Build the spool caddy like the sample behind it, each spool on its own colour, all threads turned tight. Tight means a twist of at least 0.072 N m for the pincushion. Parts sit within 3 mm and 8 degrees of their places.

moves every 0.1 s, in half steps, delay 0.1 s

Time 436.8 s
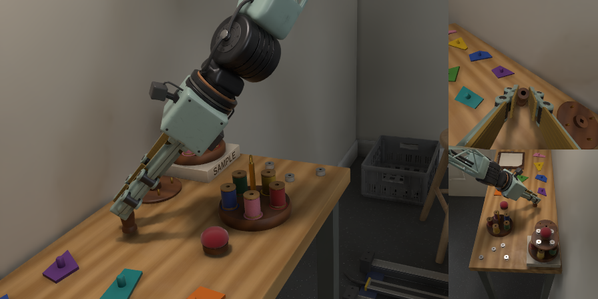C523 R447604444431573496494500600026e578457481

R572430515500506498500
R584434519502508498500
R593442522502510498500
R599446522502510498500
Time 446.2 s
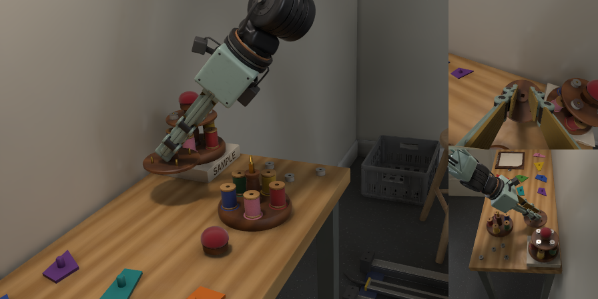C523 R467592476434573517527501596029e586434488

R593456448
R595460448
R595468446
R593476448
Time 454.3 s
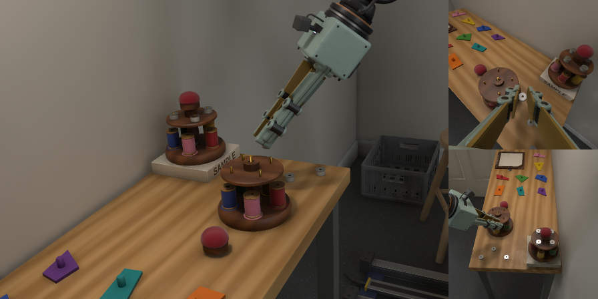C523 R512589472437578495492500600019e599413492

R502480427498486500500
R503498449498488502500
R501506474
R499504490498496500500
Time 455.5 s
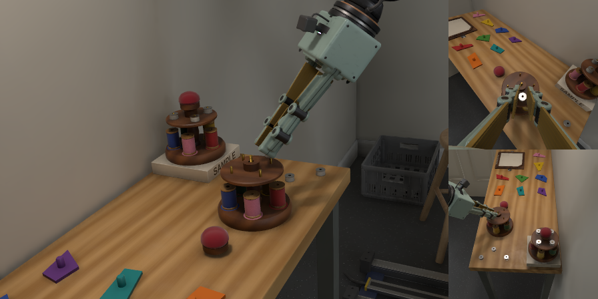C523 R513588458438578489483500598019e603412487

R498510500
R500512500
R500514500
R500514500
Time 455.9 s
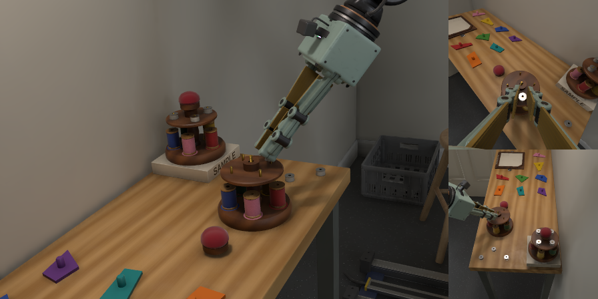C523 R512590458438578489483500598019e602413486

R500510500
hold
hold
R500502500
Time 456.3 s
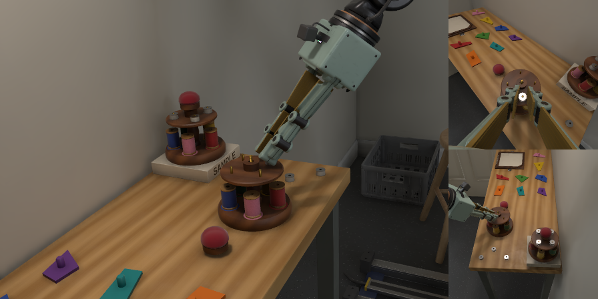C523 R512592458438577489483500598019e601415486

hold
hold
hold
R500500500500500500510
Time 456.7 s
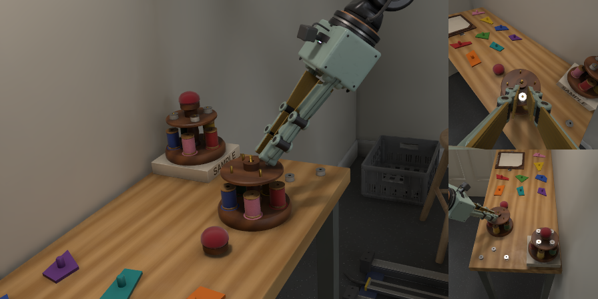C523 R513592458438577489483500598019e600415485

R500500500500500500506
hold
hold
R500494500
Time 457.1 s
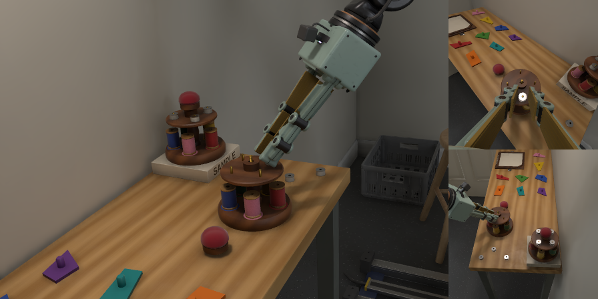C523 R512592458438577489483500598026e600415485

R500482500
R505474510500502500500
R511474527500508500500
R522490552500514500510
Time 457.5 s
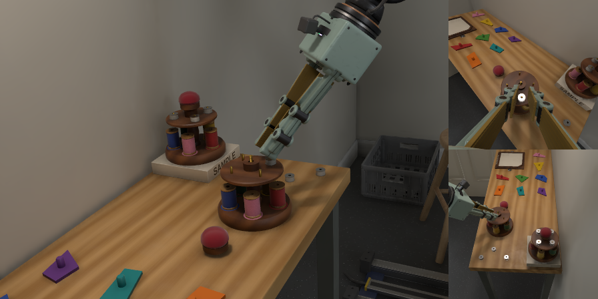C523 R513588460438577490484500599026e602413486

R530512577500520500500
R537538589500522498500
R535562587502522498500
R530578571502520500500
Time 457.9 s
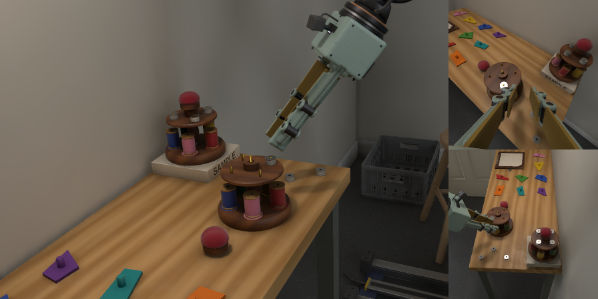C523 R519592475437578497497501600036e601411490

R522590552502514500500
R513582531502510500500
R505560514
R502534504
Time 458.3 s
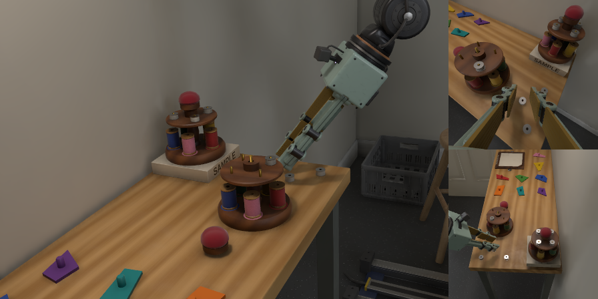C523 R523608484437578503505501600036e592424489

hold
hold
hold
hold
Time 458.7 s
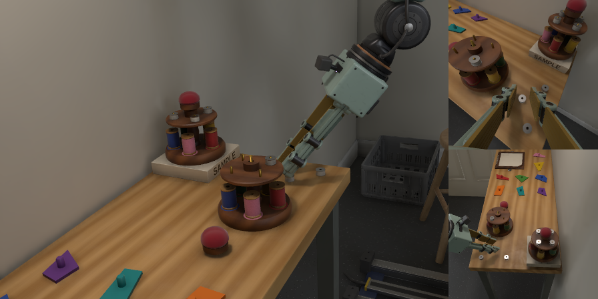C523 R523611484437578503506500600036e590428488

R500506500
R500512500
R500516500
R500514500
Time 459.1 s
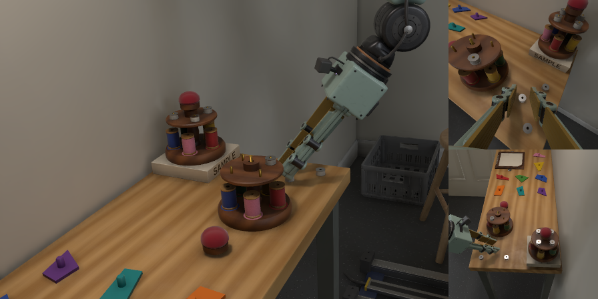C523 R523613484437578503506500600036e589429488

R500512500
R500510500
hold
hold
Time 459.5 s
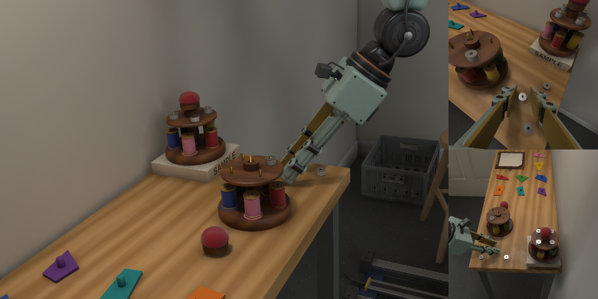C523 R523615484437578503506500600036e588431487

R500500500500500500478
hold
hold
hold
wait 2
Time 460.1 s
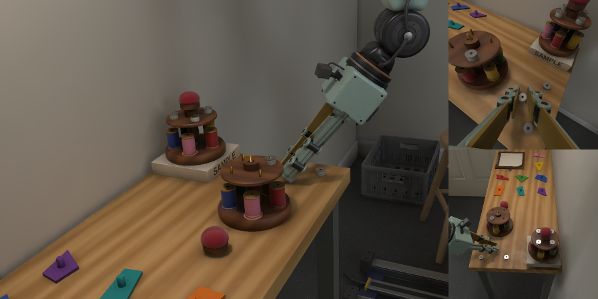C523 R523615484437578503506500600019e588432487

R500498500
R500486498500500500492
R498470496
R491442489500498498500
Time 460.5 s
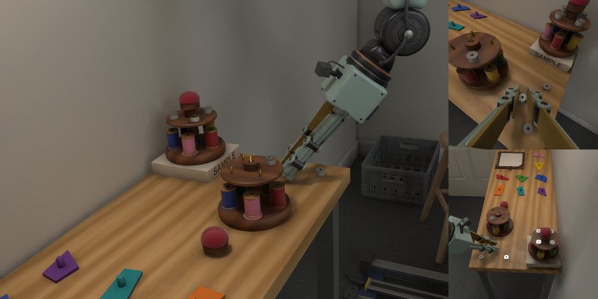C523 R523613484437578503506500600019e589431487

R480420478
R468408461502496498500
R454412446502492500500
R443422436500490500500
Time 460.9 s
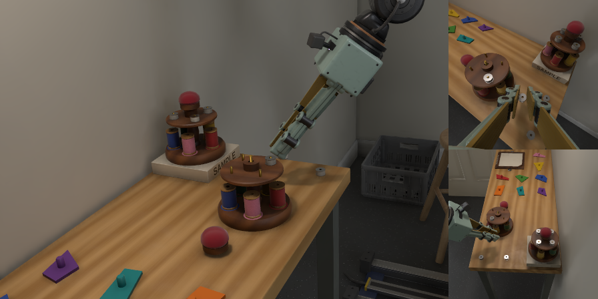C523 R518597479438578502503500600018e596418489

R436432430498490502500
R432446425498488502500
R429456421498488502500
R432474423498488502500
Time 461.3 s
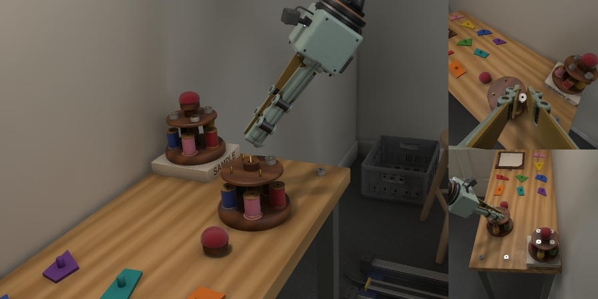C523 R506584464438579498496499600018e602411488

R436494428498490502500
R455514452498492504500
R475524476
R491518495
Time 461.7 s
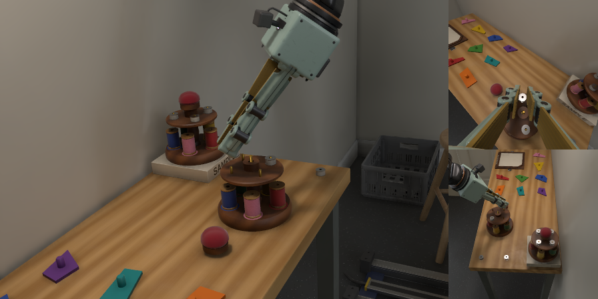C523 R495584452439579495491499600018e601415484

R498508498498498502500
hold
R500500502
hold
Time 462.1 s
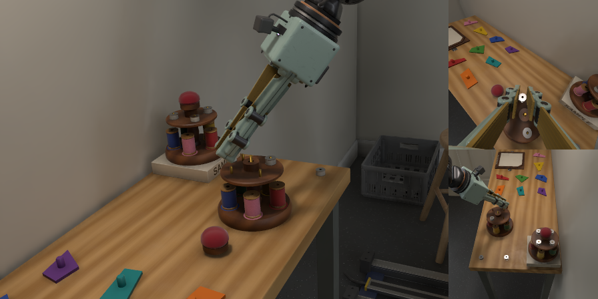C523 R494585451438578493490500599018e600417484

hold
hold
R500502502
hold
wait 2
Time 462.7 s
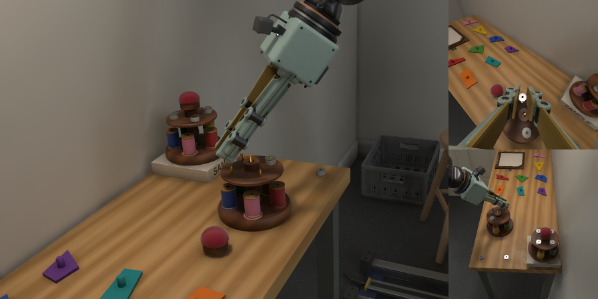C523 R494586451438578494490500599018e599417484

R498504504503502492500
R496506502503500486500
R494508503502500484500
R496506502501500486500
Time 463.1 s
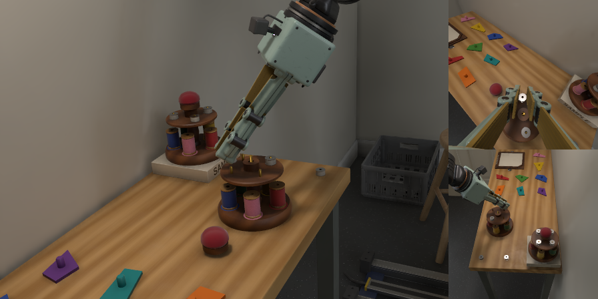C523 R494586452441581495490499600018e599418484

R496506500501500488500
R497504494499500490500
R499506494
R500506496
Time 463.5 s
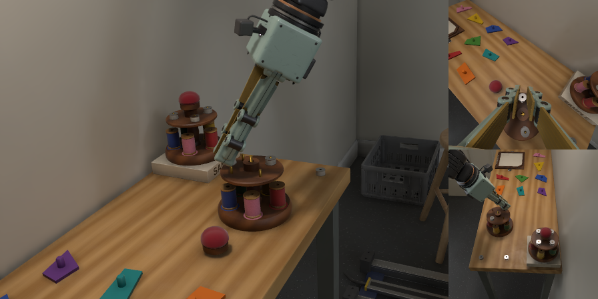C523 R493588452449586495490500600018e598419486

R498506498
R500508500
R500512500
R500514500
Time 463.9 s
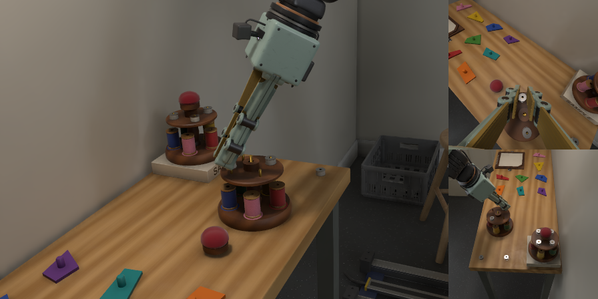C523 R493589451449586495490500600018e597420485

R500514500
R500508500
R500504500
hold
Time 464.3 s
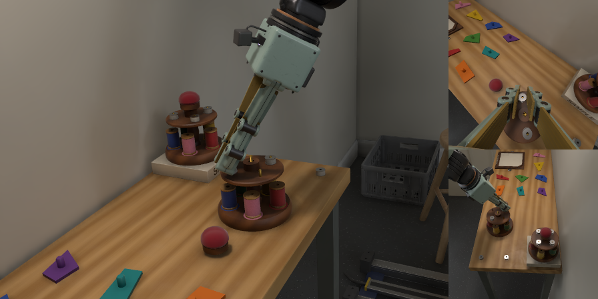C523 R493591451449586495490500600018e596421485

hold
hold
R500502500500500500510
R500500500500498500507
hold
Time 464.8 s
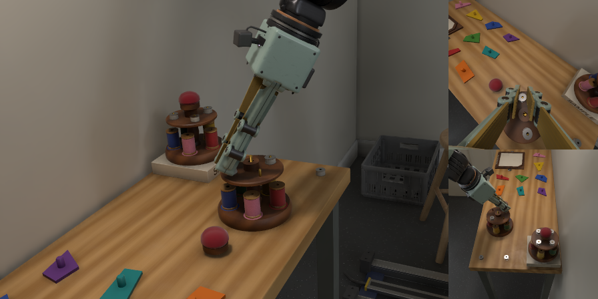C523 R493592451449586495490500600018e596422485

R500500500500500500500
R500494500
R500484500
R503472506500502500500
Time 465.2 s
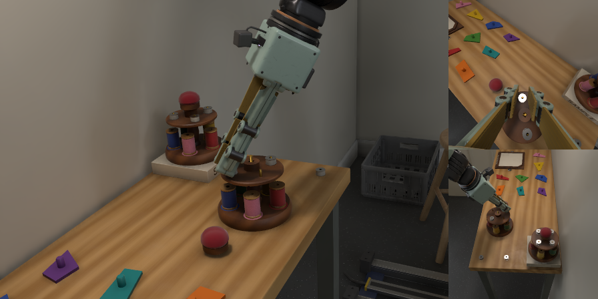C523 R493592451449586495490500599026e596421485

R508470515500504502500
R513474531500506502500
R521484548500510504500
R525496564500514504510
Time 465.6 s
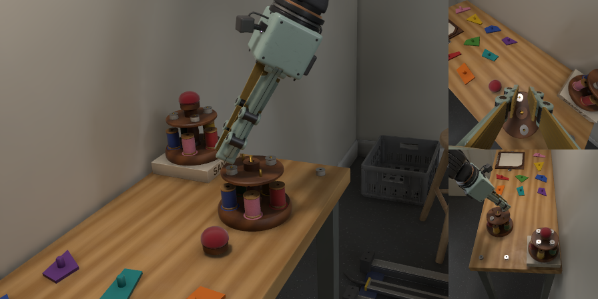C523 R494586454448585496492500600026e599417487

R532504575501516506500
R535514585501520506500
R540524590501522506500
R542532594503522508500
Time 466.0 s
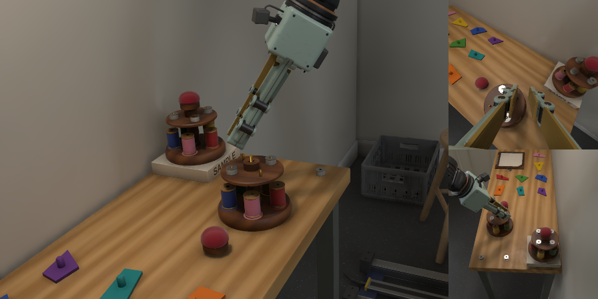C523 R500586469444583501503501600035e600413492

R542540596503522508500
R540550592503522506500
R535560589505522506500
R532566577505520506500
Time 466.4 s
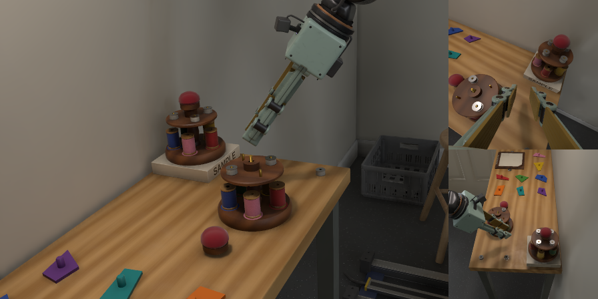C523 R508593487441580509517502599036e596415495

R525574562504516504500
R519570542504510502500
R508552521504506502500
R505530508
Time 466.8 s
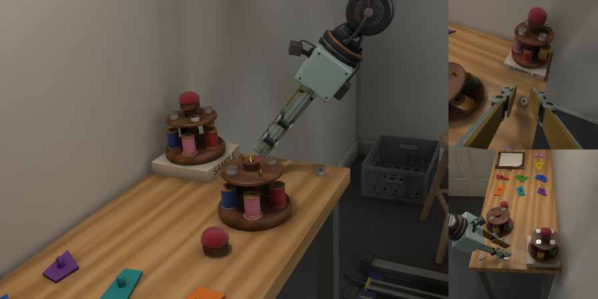C523 R514607500440578516527501596036e588426496

hold
hold
hold
hold
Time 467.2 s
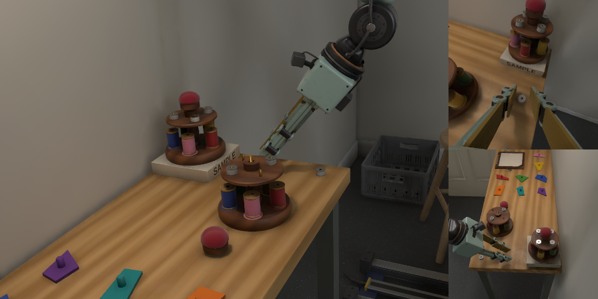C523 R514611501439578518528500596036e586430494

hold
R500500498
hold
R500500498
hold
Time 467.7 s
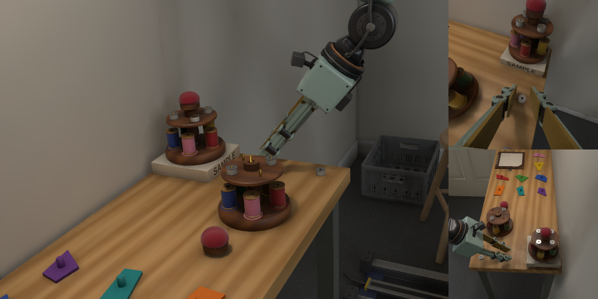C523 R514611501440578518528500596036e586430494

hold
R500506500
R500512500
R500516500
R500514500
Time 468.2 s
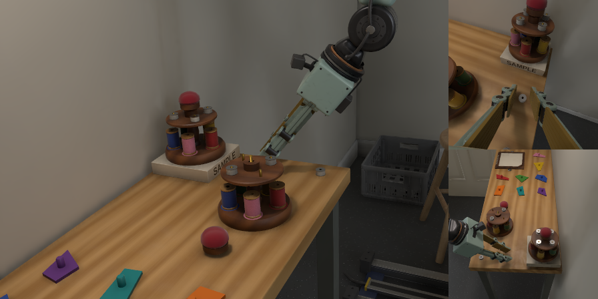C523 R514613501440578518528500596036e586430494

R500512500
R500508500
R500504500
hold
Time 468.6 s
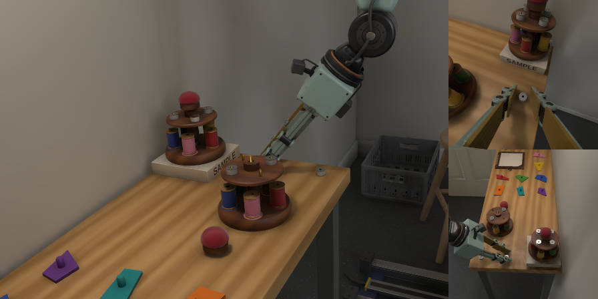C523 R514615501440578518528500596036e585433493

R500500500500500500478
hold
hold
hold
hold
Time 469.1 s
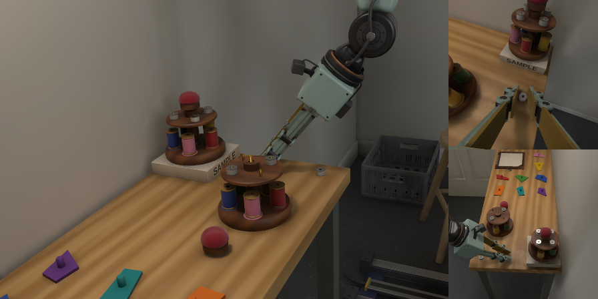C523 R514615501440578518528500596020e585433493

hold
R500498500
R498486498
R495470490500502500490
R489448471500506498500
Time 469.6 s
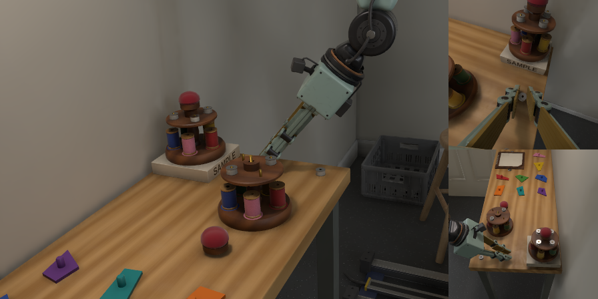C523 R514613501439577518528500596019e585432494

R480432448500510498500
R472424428502512500500
R469426417502514500500
R467434411500514502500
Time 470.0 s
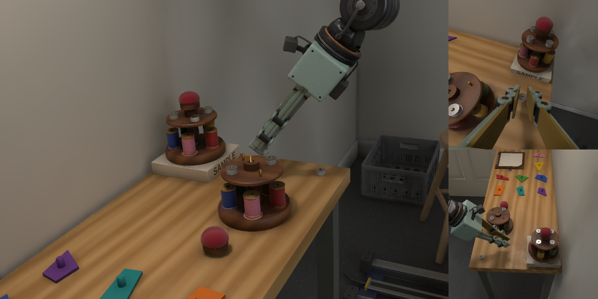C523 R509599490441578522534500594018e593423489

R467438411500514502500
R467448411500514502500
R469456415500514500500
R475474434498510502500
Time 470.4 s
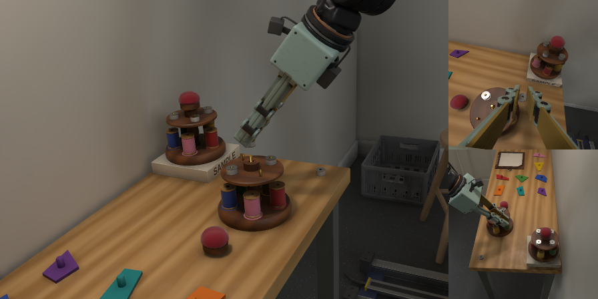C523 R503587471444578528544499590018e601419479

R483492457498504502500
R490502481498500504500
hold
hold
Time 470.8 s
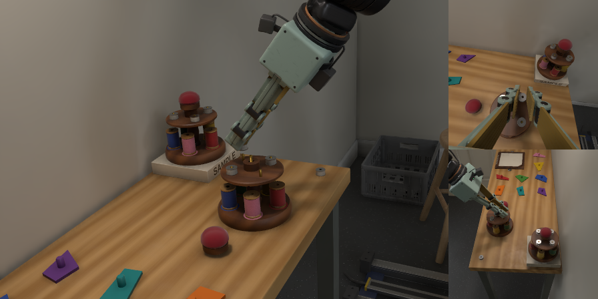C523 R500586463445578530548500588018e602422473

hold
hold
hold
R500508502
R498516502
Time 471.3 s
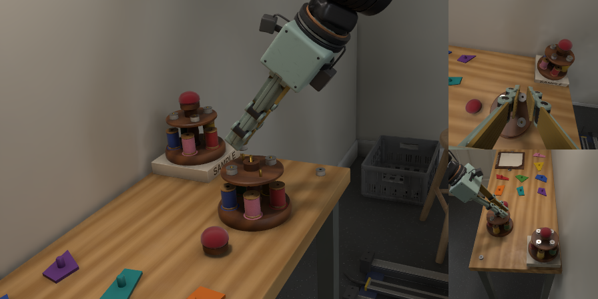C523 R500586463444578530547500588018e602422473

R498516502
R500512500
R500508500
R500508500
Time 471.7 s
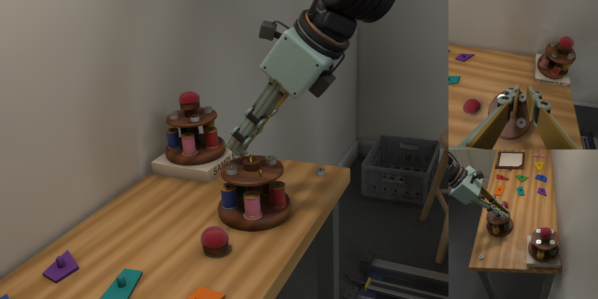C523 R500588464444578530548500588018e601424472

R500510500
R500512500
R500514500
R500510500
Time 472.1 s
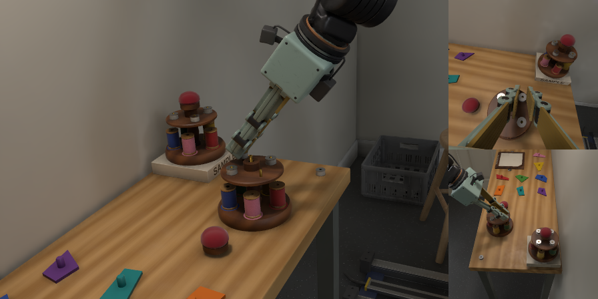C523 R500590464444578530547500588018e600425472

hold
R500502500
hold
hold
R500500500500500500510
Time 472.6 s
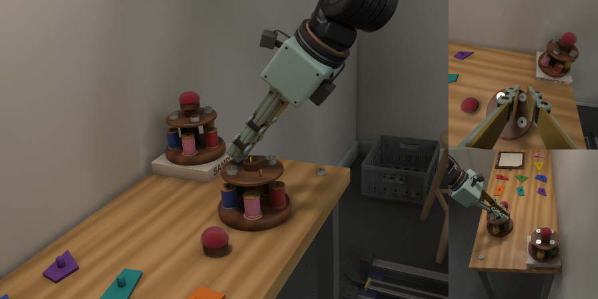C523 R500592464444578530547500588018e600426472

R500500500500500500507
hold
hold
R500494500
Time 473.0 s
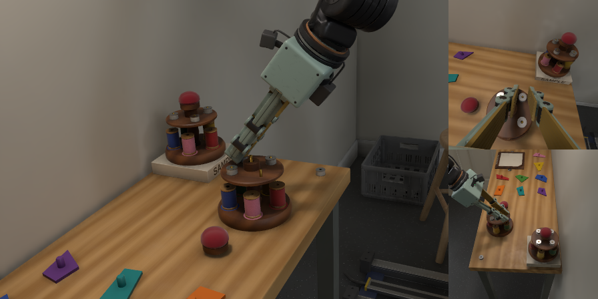C523 R500592464444578530547500588026e600426472

R500484500
R506476503
R517474510500498500500
R537484522500494500510
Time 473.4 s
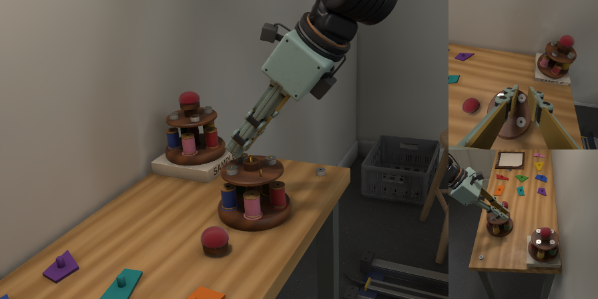C523 R500589464444578530547500588026e601424472

R560498536502490502500
R577514546502488504500
R584524550502486504500
R584534552502488502500
